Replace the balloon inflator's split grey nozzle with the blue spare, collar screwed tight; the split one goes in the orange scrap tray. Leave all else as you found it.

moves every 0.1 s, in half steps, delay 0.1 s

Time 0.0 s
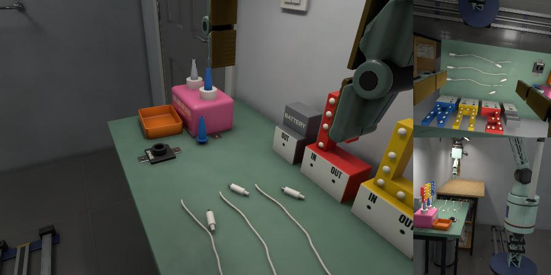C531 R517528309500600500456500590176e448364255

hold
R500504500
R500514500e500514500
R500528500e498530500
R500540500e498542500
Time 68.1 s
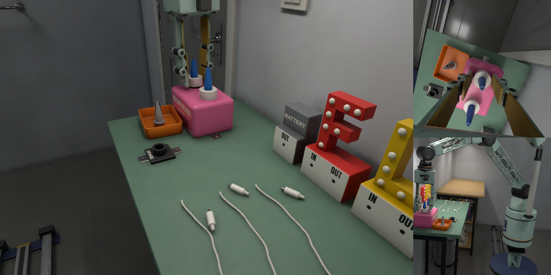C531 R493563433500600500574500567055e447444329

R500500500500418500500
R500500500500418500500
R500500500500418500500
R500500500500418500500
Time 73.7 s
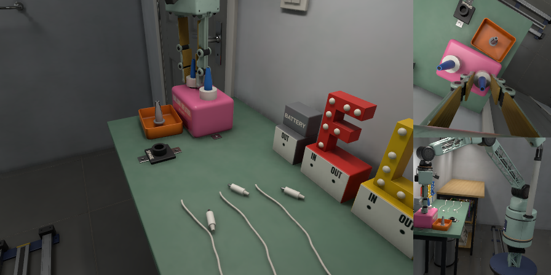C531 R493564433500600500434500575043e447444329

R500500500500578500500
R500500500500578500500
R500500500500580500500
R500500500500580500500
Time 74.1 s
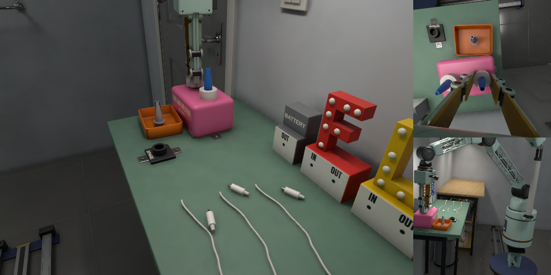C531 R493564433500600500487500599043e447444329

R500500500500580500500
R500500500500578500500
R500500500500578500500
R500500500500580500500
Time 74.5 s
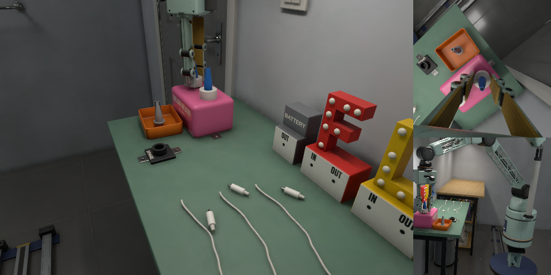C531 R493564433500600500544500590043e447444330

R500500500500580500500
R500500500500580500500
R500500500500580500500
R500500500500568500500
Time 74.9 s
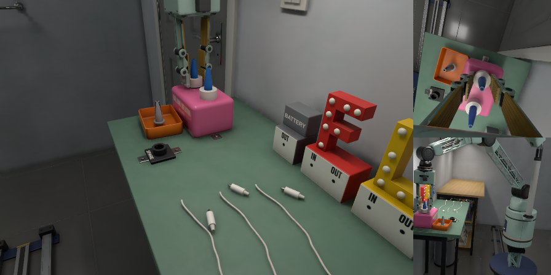C531 R493564433500600500590500543043e447445330

R500500500500536500500
R500500500500510500500
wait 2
R500500500500500500511
hold
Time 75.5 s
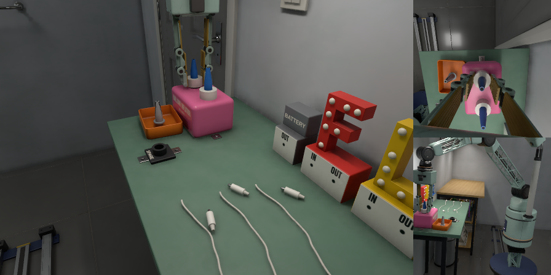C531 R493564433500600500596500528043e447445330

hold
hold
R500500500500494500500
R500500500500476500500
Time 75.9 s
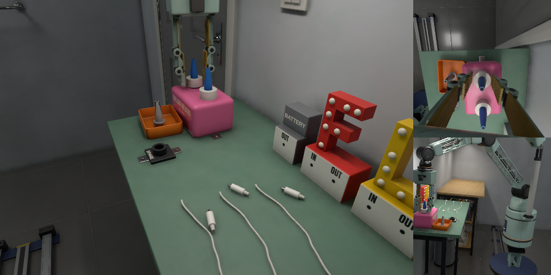C531 R493564433500600500596500528055e447445330

R500500500500456500500
R500500500500436500500
R500500500500422500500
R500500500500418500500
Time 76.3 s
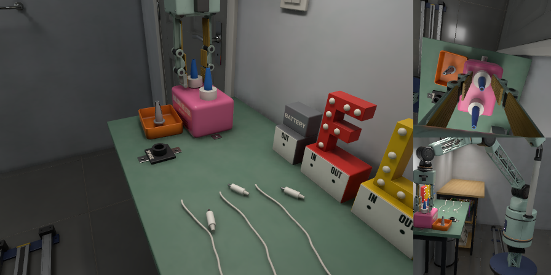C531 R493564433500600500583500555055e447445330

R500500500500418500500
R500500500500418500500
R500500500500418500500
R500500500500418500500
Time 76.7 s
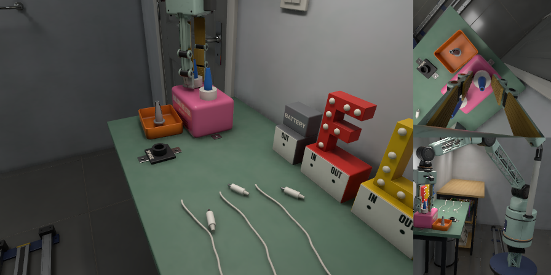C531 R493564433500600500530500596055e447444329

R500500500500418500500
R500500500500418500500
R500500500500418500500
R500500500500418500500
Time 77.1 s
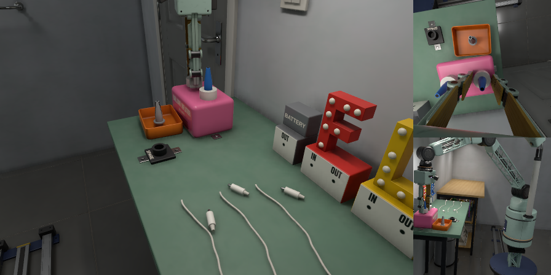C531 R493564433500600500477500597055e447444329

R500500500500418500500
R500500500500420500500
R500500500500418500500
R500500500500418500500
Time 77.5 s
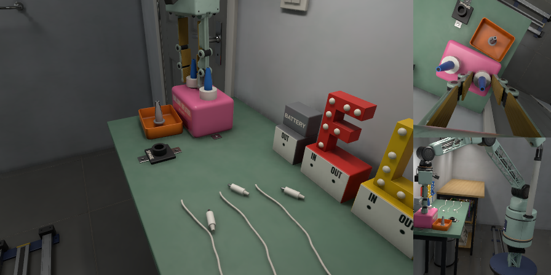C531 R493564433500600500425500567055e447444329

R500500500500418500500
R500500500500418500500
R500500500500418500500
R500500500500418500500
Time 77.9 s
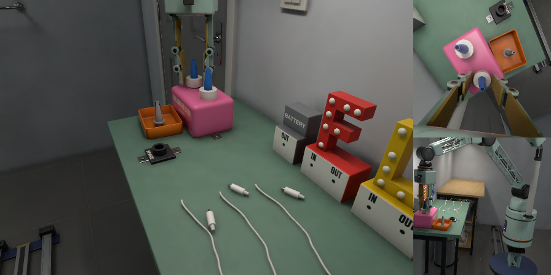C531 R493564433500600500401500512055e447444329

R500500500500418500500
R500500500500420500500
R500500500500420500500
R500500500500418500500
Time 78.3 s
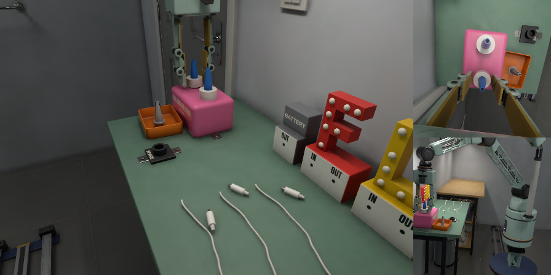C531 R492564433499600500412500453055e447444329

R500500500500418498500
R500500500500418498500
R500500500500418500500
R500500500500418500500
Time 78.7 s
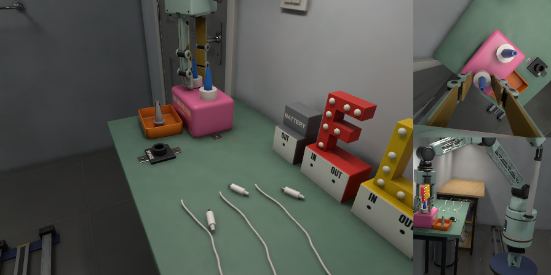C531 R492564433500600500455500411055e447444329

R500500500500418500500
R500498500500418500500
R500500500500424500500
R500500500500440500500
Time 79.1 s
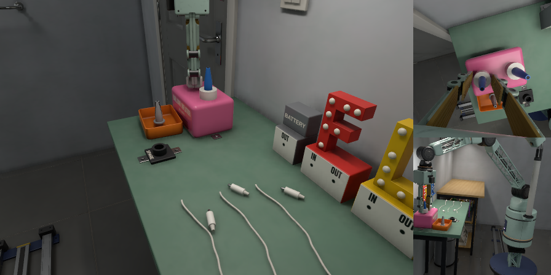C531 R493564433500600500514500401055e447444329

R500500500500460500482
hold
R500500500500496500500
R500500500
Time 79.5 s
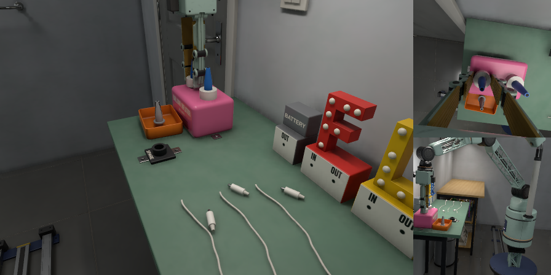C531 R493564433500600500544500410045e447444330

hold
hold
R500500500500506500500
R500500500500524500500
R500500500500544500500
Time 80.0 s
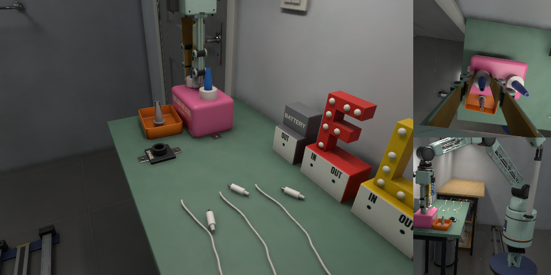C531 R493564433500600500543500410044e447444330

R500500500500562500500
R500500500500574500500
R500500500500580500500
R500500500500580500500
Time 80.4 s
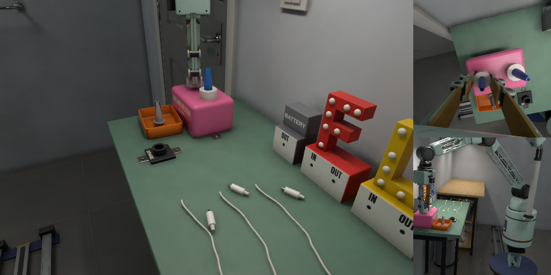C531 R493564433500600500502500400044e447445330

R500500500500580500500
R500500500500580500500
R500500500500580500500
R500500500500578500500
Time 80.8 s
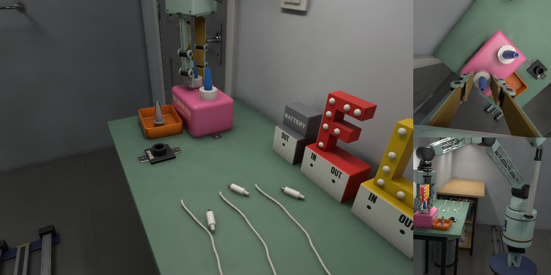C531 R493564433500600500445500416044e447445330

R500500500500580500500
R500500500500580500500
R500500500500580500500
R500500500500578500500
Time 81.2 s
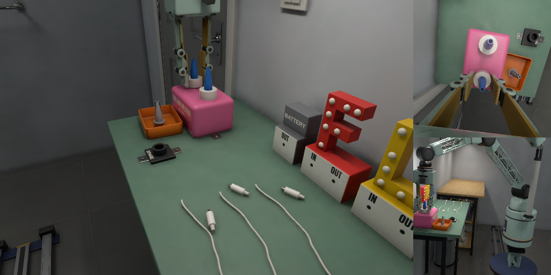C531 R493564433500600500408500461044e447445330

R500500500500578500500
R500500500500580500500
R500500500500580500500
R500500500500580500500
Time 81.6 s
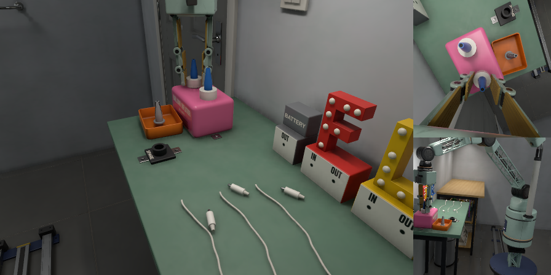C531 R493564433500600500402500518044e447444330

R500500500500580500500
R500500500500580500500
R500500500500578500500
R500500500500578500500
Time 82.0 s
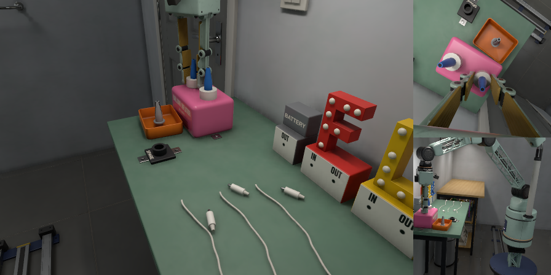C531 R493564433500600500429500570044e447444329

R500500500500580500500
R500500500500580500500
R500500500500580500500
R500500500500580500500
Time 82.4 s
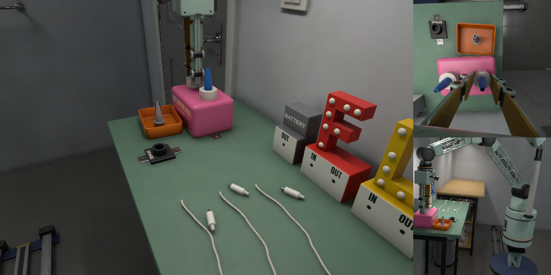C531 R493564433500600500479500598044e447444329

R500500500500578500500
R500500500500578500500
R500500500500580500500
R500500500500580500500
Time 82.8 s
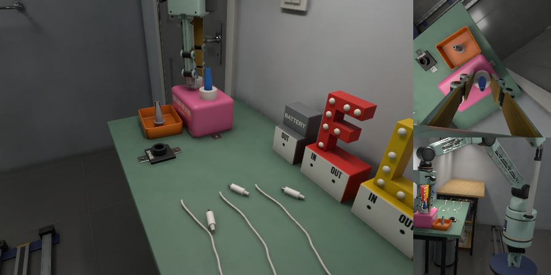C531 R493564433500600500544499590044e447444329

R500500500500580500500
R500500500500580500500
R500500500500580502500
R500500500500566502500
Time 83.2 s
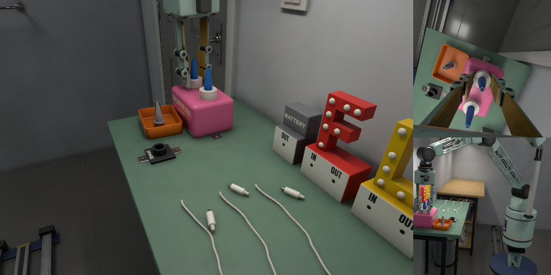C531 R493564433501600500583499556044e447444329

R500500500500536500500
hold
hold
R500500500500500502510
